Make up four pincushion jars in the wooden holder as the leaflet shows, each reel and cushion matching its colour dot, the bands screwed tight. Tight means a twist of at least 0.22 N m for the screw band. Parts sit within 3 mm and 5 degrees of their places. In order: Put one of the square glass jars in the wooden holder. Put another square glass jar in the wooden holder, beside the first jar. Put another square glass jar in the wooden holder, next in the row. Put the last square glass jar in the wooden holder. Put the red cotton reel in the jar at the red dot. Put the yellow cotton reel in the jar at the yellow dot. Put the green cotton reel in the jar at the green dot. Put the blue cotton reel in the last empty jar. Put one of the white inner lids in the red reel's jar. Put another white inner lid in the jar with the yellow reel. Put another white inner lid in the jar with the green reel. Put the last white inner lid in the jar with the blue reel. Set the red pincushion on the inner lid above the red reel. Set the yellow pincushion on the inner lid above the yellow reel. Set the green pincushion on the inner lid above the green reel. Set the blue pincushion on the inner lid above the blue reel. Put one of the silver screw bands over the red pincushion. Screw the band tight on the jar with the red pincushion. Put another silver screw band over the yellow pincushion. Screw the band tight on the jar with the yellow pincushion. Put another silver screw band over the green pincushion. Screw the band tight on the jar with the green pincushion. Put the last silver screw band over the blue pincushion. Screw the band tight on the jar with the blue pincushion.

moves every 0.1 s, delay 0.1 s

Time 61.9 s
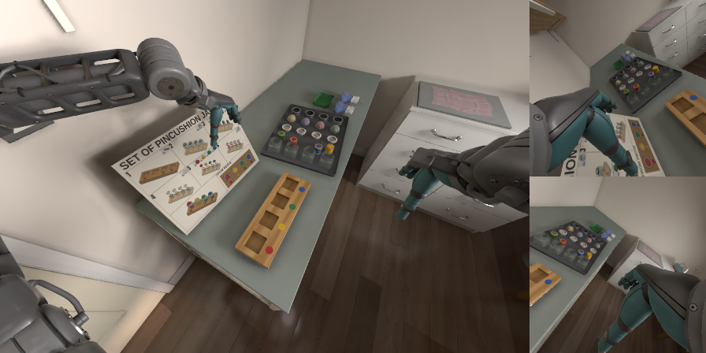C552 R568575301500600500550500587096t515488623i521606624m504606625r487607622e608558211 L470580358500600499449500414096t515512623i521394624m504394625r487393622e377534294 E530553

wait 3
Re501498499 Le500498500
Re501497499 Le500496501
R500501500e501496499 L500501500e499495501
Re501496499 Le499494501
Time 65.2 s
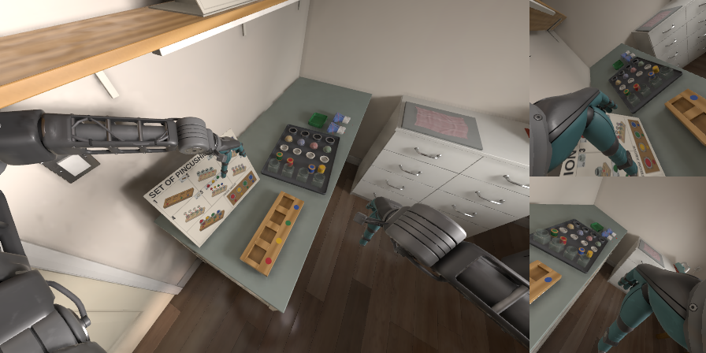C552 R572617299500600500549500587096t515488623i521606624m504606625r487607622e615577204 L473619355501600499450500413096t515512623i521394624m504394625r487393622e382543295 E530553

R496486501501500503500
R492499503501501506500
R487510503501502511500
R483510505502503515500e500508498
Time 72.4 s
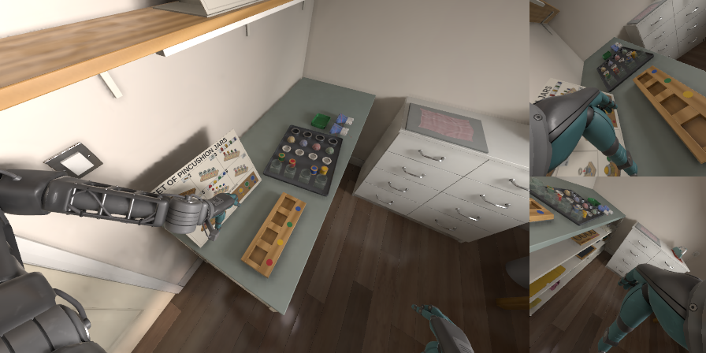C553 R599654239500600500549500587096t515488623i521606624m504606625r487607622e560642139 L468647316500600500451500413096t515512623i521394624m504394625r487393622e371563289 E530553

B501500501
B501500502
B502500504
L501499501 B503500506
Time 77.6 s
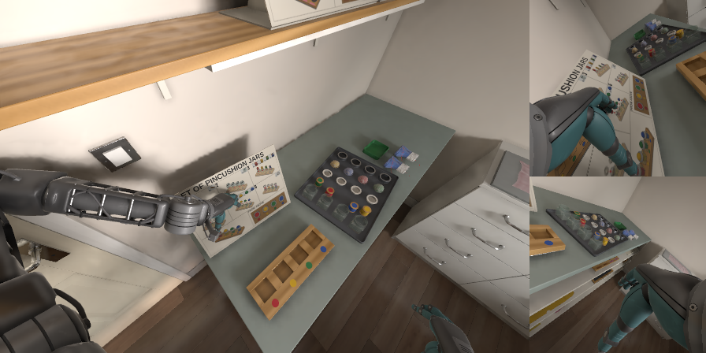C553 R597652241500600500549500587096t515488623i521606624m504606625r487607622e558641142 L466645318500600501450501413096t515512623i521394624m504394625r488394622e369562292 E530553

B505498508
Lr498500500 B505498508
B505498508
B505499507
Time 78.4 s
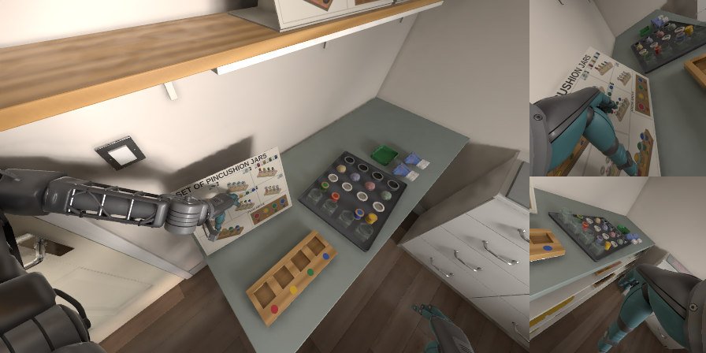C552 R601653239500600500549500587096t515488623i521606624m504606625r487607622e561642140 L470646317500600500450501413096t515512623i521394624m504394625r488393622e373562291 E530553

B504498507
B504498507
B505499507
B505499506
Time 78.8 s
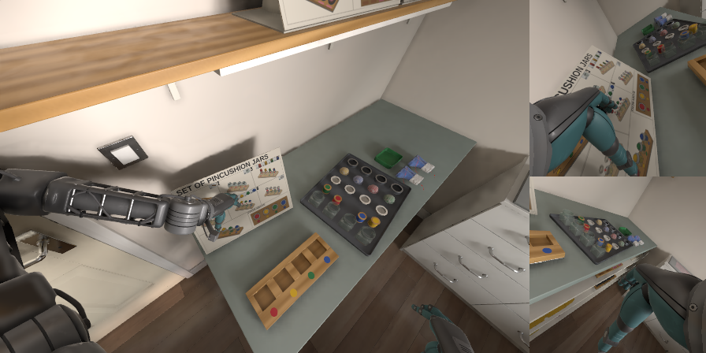C553 R600653239500600500549500587096t515488623i521606624m504606625r487607622e560642140 L469646317500600500450501413096t515512623i521394624m504394625r488393622e372563291 E530553

B504498506
B503498506
B503498505
B503499505
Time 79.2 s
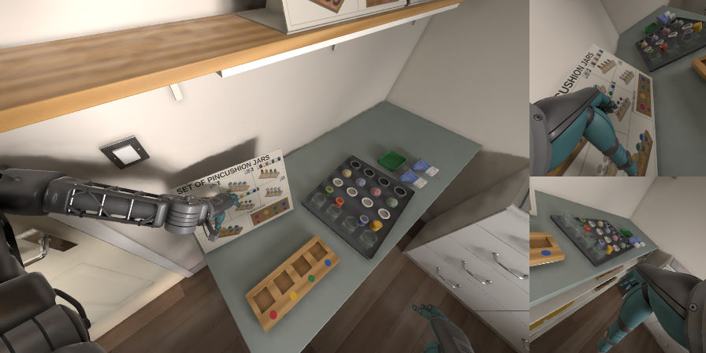C553 R600653238500600500549500587096t515488623i521606624m504606625r487607622e560642140 L469646317500600500450501413096t515512623i521394624m504394625r487393622e372563291 E530553

Lr499500500 B503499505
B502499504
Lr499500500 B502499503
B502499503
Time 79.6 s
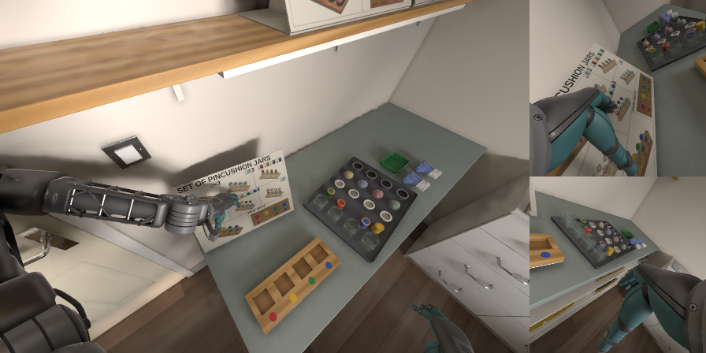C553 R602658239500600500549500587096t515488623i521606624m504606625r487607622e563646141 L471651316500600500451501413096t515512623i521394624m504394625r487393622e374567290 E530553

B502499503
hold
B501500501
hold
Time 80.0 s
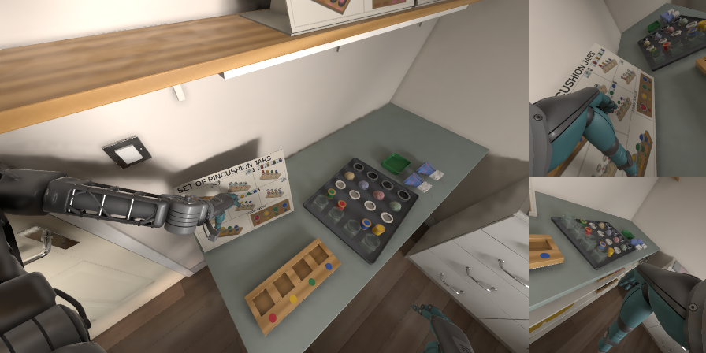C553 R602658239500600500549500587096t515488623i521606624m504606625r487607622e563646141 L471651316500600500451501413096t515512623i521394624m504394625r487393622e373567290 E530553

B500499501
B501499501
B502500503
Lr501500500 B503499505
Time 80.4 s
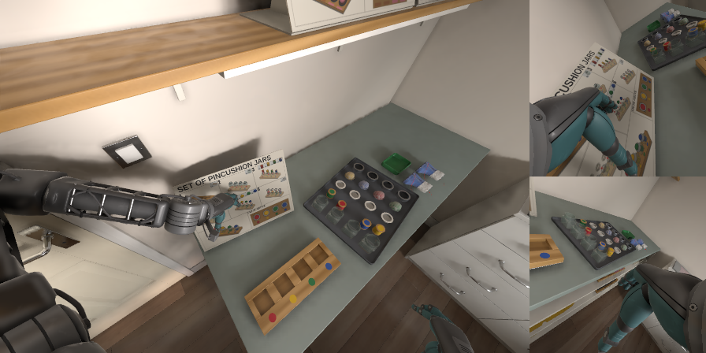C553 R602658239500600500549500587096t515488623i521606624m504606625r487607622e563646141 L471651316500600500451500413096t515512623i521394624m504394625r487393622e374567290 E530553

B504498507
B506497509
B507496511
B508496512
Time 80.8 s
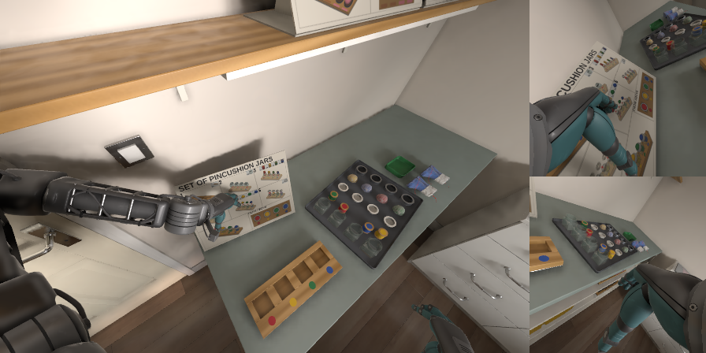C553 R602658240500600500548500587096t515488623i521606624m504606625r487607622e563646141 L471651317500600500451501413096t515512623i521394624m504394625r488394622e374567290 E530553

Lr499499500 B508496513
Lr498499500 B508496514
B509496515
B509495515
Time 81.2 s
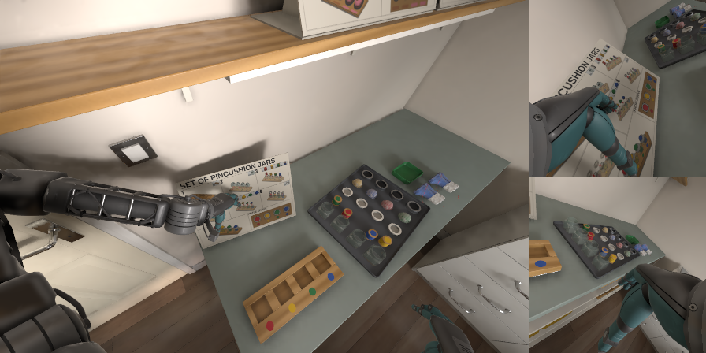C552 R599652240500600500548500587096t515488623i521606624m504606625r487607622e560640141 L467645317500600500451501413096t515512623i521394624m504394625r488393622e370561291 E530553

B509495514
Lr499500499 B508495513
B507495512
B507496511
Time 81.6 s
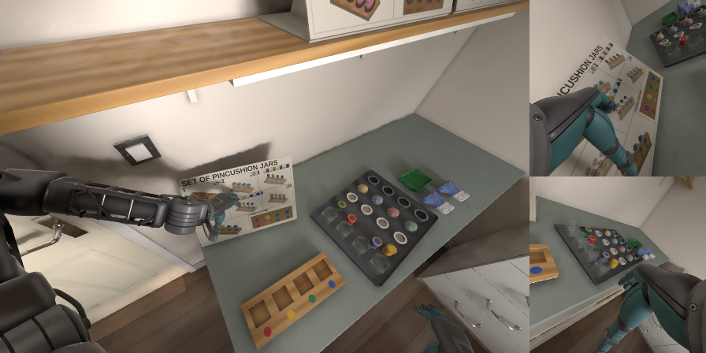C553 R593653240500600500549500587096t515488623i521606624m504606625r487607622e553642141 L462646318500600501450501413096t515512623i521394624m504394625r487394621e365563292 E530553

Lr499499500 B506497510
B504497508
B503498506
Lr499499500
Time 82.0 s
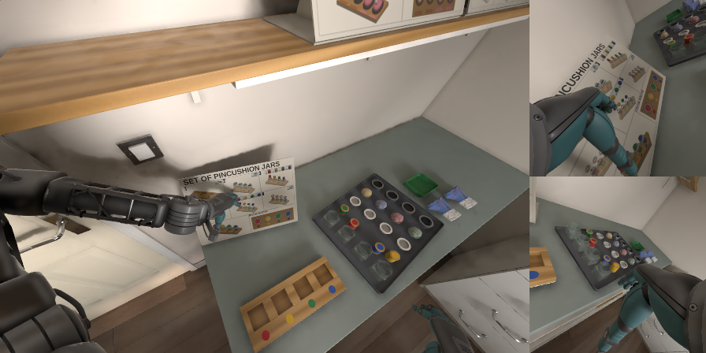C553 R593653239500600500549500587096t515488623i521606624m504606625r487607622e553642141 L463646317500600500450501413096t515512623i521394624m504394625r487393621e365563292 E530553

Lr499499500 B501499501
B501499502
B502499504
B503498505
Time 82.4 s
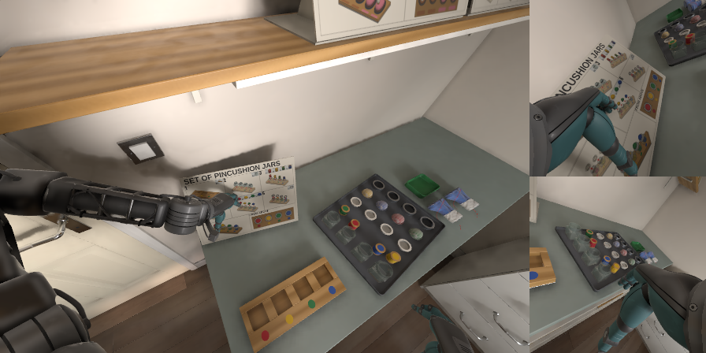C553 R601654240500600500549500587096t515488623i521606624m504606625r487607622e562642141 L469647317500600500450501413096t515512623i521394624m504394625r488393621e372563291 E530553

B505497507
B506496510
B506495512
B507495512
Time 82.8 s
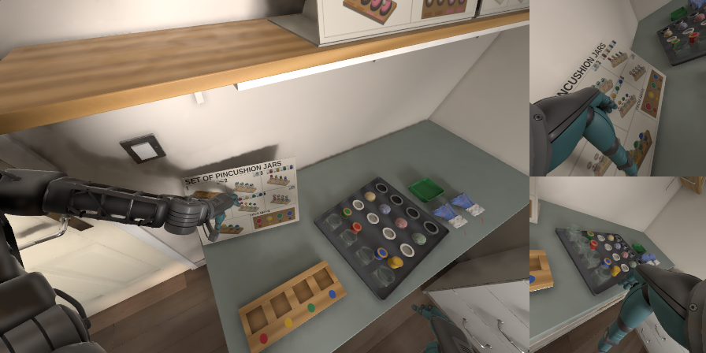C553 R599654238500600500549500587096t515488623i521606624m504606625r487607622e559643139 L468647315500600501450501413096t515512623i521394624m504394625r488393621e371563289 E530553

B508495513
Lr497499500 B508495514
B508494515
B508494515
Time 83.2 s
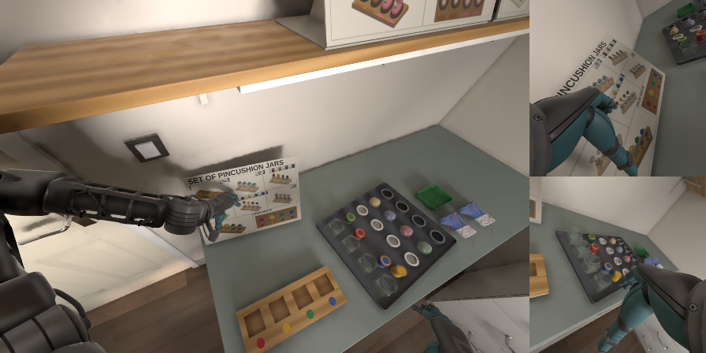C552 R599654239500600500549500587096t515488623i521606624m504606625r487607622e559643140 L468647317500600501450501413096t515512623i521394624m504394625r488393622e370564291 E530553

B508494515
B508494514
B507494513
Lr498499500 B506495511
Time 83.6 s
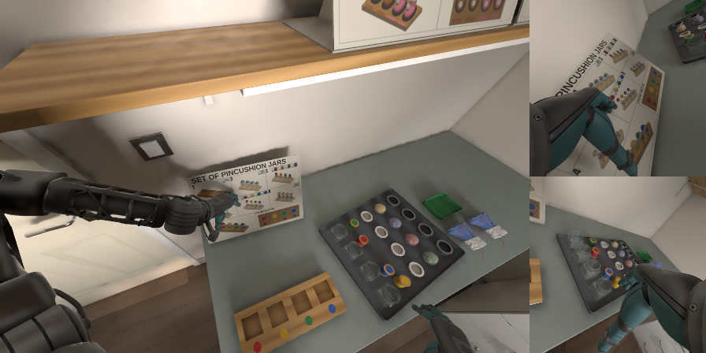C552 R593651241500600500549500587096t515488623i521606624m504606625r487607622e553640142 L462644318500600501450501413096t515512623i521394624m504394625r487393622e364561292 E530553

B505496510
B504496508
B504497507
Lr498499500 B503498504
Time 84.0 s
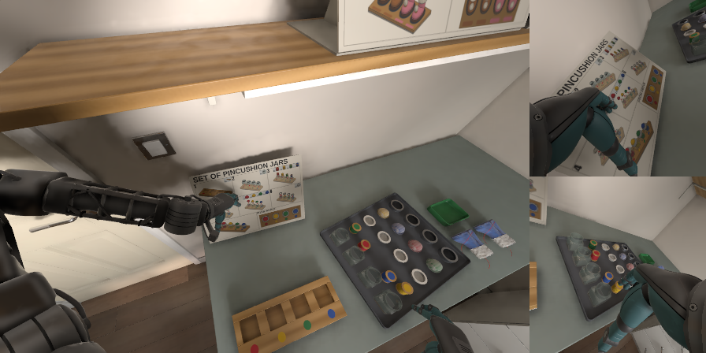C552 R597651239500600500550500587096t515488623i521606624m504606625r487607622e557640141 L466645317501600501450501414096t515512623i521394624m504394625r487393622e369561292 E530553

Lr498499500 B501499502
hold
B501499502
B502498504
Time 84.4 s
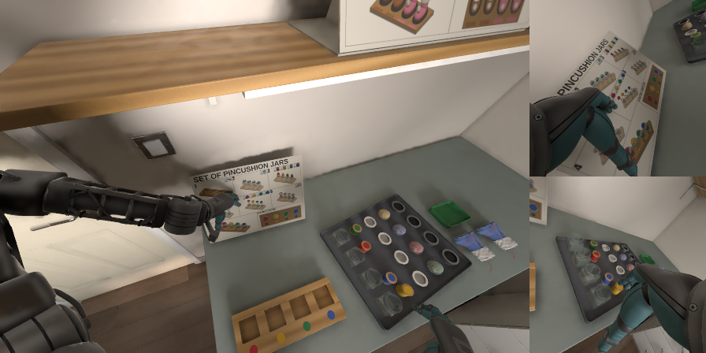C552 R597651239500600500550500587096t515488623i521606624m504606625r487607622e557640141 L466645317501600501449501414096t515512623i521394624m504394625r488393622e369561292 E530553

B503497506
B504497507
B504496509
B505495511
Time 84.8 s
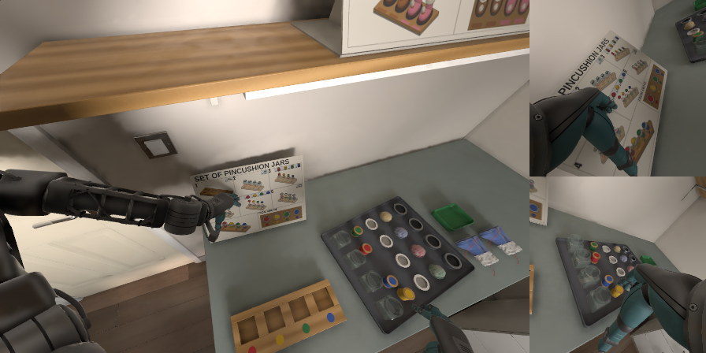C552 R597651239500600500549500587096t515488623i521606624m504606625r487607622e557640141 L466644317501600501449501414096t515512623i521394624m504394625r488393622e369561292 E530553

Lr497500500 B506495512
B506494513
B507493514
B507493514
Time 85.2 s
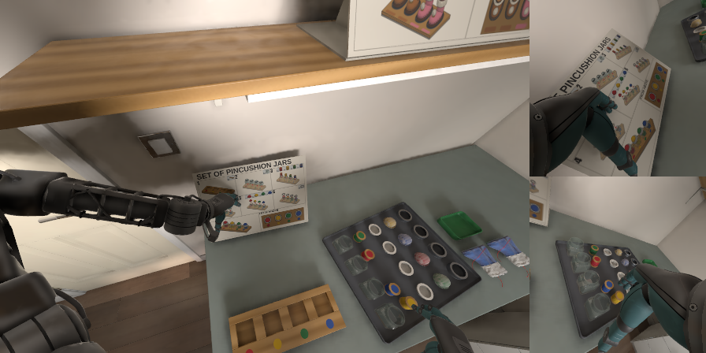C553 R598653238500600500550500587096t515488623i521606624m504606625r487607622e557642140 L468646317501600501449501414096t515512623i521394624m504394625r488393622e370563293 E530553

Lr497499500 B507493514
B507493515
B507493515
B507493515
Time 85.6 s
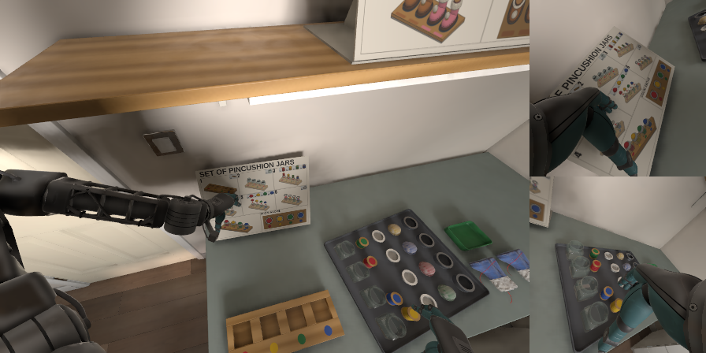C552 R597655241500600500548500588096t515488623i521606624m504606625r487607622e558644142 L466648318501600501451501413096t515512623i521394624m504394625r488393622e368565291 E530553

Lr497499499 B506493514
B506493513
B506494512
B505494512
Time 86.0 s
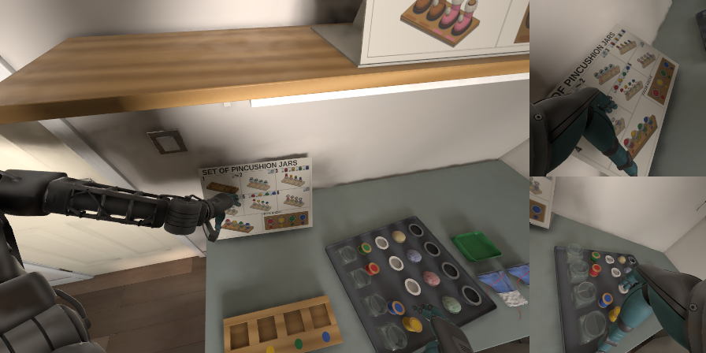C553 R602653236500600500549500587096t515488623i521606624m504606625r487607622e563642137 L471646313501600501450501413096t515512623i521394624m504394625r487394621e373563287 E530553

Lr497499500 B504495510
B503496508
B502497507
B502498505
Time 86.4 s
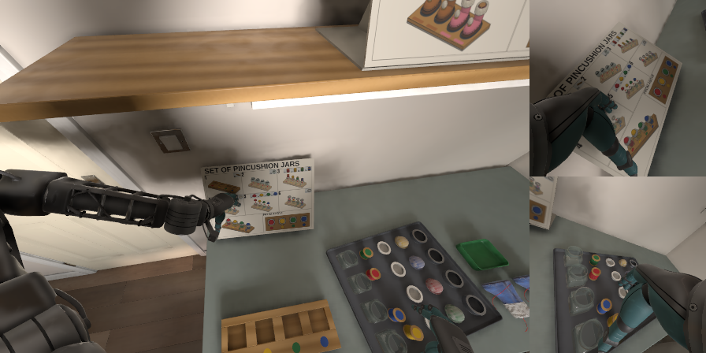C553 R600653236500600500549500587096t515488623i521606624m504606625r487607622e561642137 L469646312501600501450501413096t515512623i521394624m504394625r486393621e372563286 E530553

Lr499499500 B502498503
B501498502
Lr499498501 B504494511
B511486528
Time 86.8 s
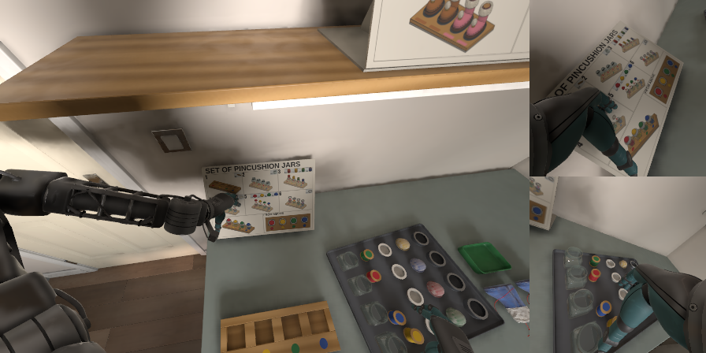C552 R598655238500600500549500587096t515488623i521606624m504606625r487607622e558643140 L467648316500600501450501413096t515512623i521394624m504394625r487394621e369564290 E530553

B518477545
B520472554
Lr498498499 B518472553
Lr499498499 B514478543
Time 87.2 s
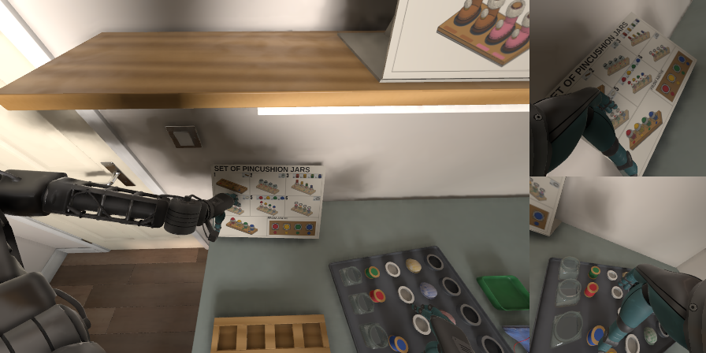C553 R600651240500600500548500587096t515488623i521606624m504606625r487607622e558640140 L468645316501600501451501413096t515512623i521394624m504394625r487393623e371561292 E530553

B508487526
Lr499498499
hold
Lr499498499
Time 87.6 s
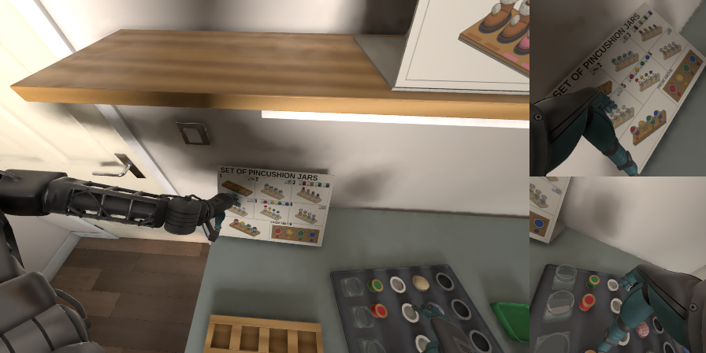C553 R598653237500600500549500587096t515488623i521606624m504606625r487607622e559642139 L467646315500600500450501413096t515512623i521394624m504394625r487393622e370562290 E530553

hold
Lr499498498
hold
Lr500497499
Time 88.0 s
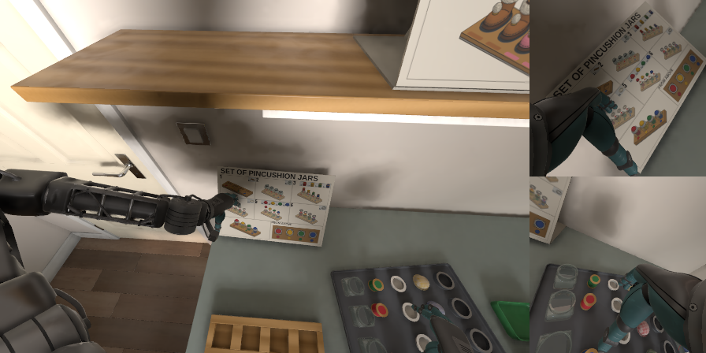C553 R598653237500600500549500587096t515488623i521606624m504606625r487607622e559642139 L467646315500600500450500413096t515512623i521394624m504394625r487394621e370562290 E530553

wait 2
Lr500496499 E494502
E472509
Lr500495499 E440520
E406531
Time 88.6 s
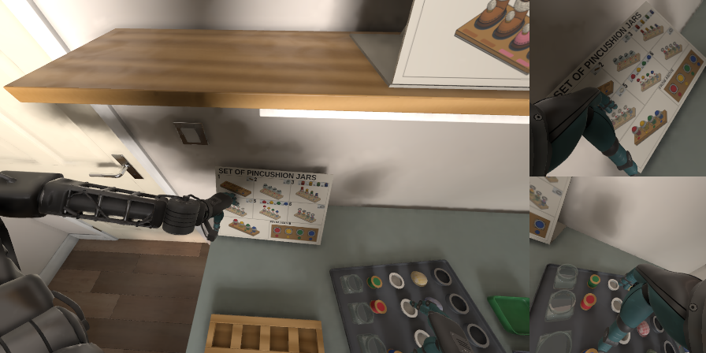C553 R598653239500600500548500588096t515488623i521606624m504606625r487607622e560641140 L466646315500600501452501413096t515512623i521394624m504394625r487394621e369562288 E528553

E382539
E371542
E377541
E398534
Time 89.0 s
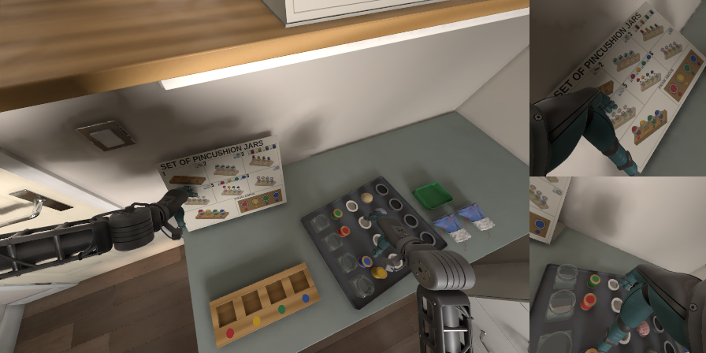C560 R585650281500600500511500599096t515488623i521606624m504606625r487607622e587638175 L434643301500600501488501401096t515512623i521394624m504394625r487393622e354559239 E502562

Lr500495499 E433522
hold
hold
hold
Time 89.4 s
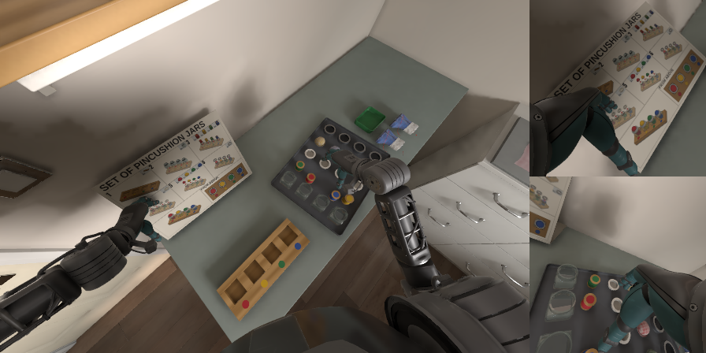C569 R559648312500600500469500595096t515488623i521606624m504606625r487607622e605636217 L414641268500600501531501405096t515512623i521394624m504394625r487393622e367557178 E482568

Lr501496499
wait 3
Lr500496498
Ri501500500r500487501
Ri502500500m501500500r500460494
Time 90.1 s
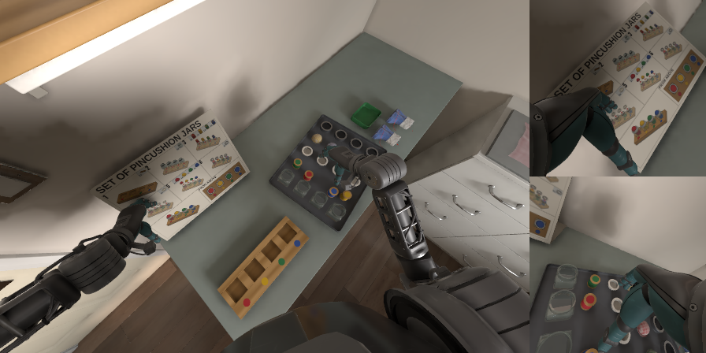C569 R557648314500600500466500594096t515488623i521606624m504606625r487606622e606636220 L413641265500600501533501406096t515512623i521394624m504394625r488393622e369557175 E481569

Ri502500500m502500500r502440468
Rm502500500r503451451
Rr503478454
hold
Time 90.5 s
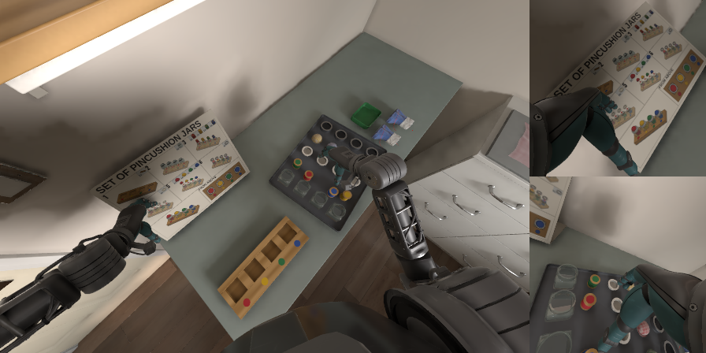C569 R557648314500600500466500594096t515488623i523606624m506606625r490541582e606636220 L413641265500600501533501406096t515512623i521394624m504394625r488393621e369557175 E481569

hold
R491500496t500502501i500497501m500498500 Lr500497499
R481500492500499500500t500512501i500485501m500488500
R476500490500494500500t500511501m500488500
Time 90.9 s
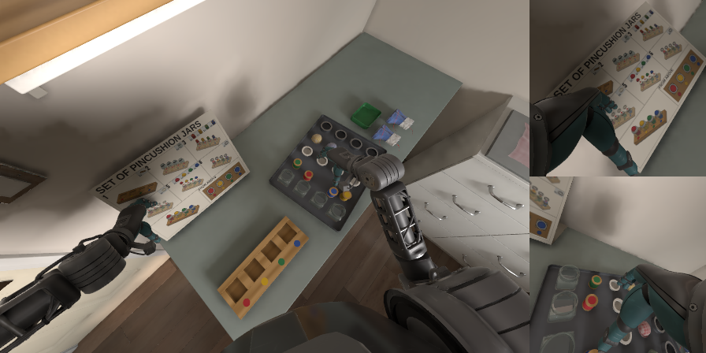C569 R555648312500600500466500594096t515489624i523603625m506605625r490540566e605636220 L413641265500600501533501406096t515512623i521394624m504394625r488393621e369557175 E481569

R477500490500489500500t500513500i501489500m500488500
R479500491500486500500t500512500m500488500 Lr499497499
R480501491500484500500t500506500i500496500m500495500
R480503492500483500500t500505500i500496500m500495500
